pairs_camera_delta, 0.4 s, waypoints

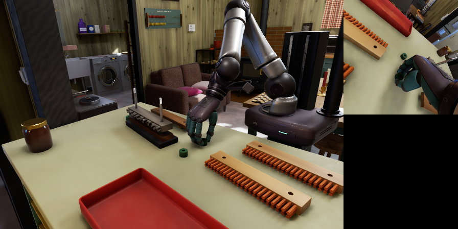R 104 81 693, 4 93 36, -81 24 -54, 17, tips 16 32 124, 21 64 125, 3 63 126, -12 58 122, -27 60 109. Base. Camera 1294, -4 -93 -35

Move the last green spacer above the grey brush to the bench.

position x=+0 y=-4 z=-1 rotation rx=+0.0 ry=+0.0 rz=-0.1 grip=+12 thumb thumb_x=+0 thumb_y=-9 thumb_z=+0 index index_x=+0 index_y=+8 index_z=+0 middle middle_x=+0 middle_y=+8 middle_z=+0 ring ring_x=+0 ring_y=+11 ring_z=+0 little little_x=+0 little_y=+11 little_z=+0 | base forward=+0 left=+0 turn_left=+0.0
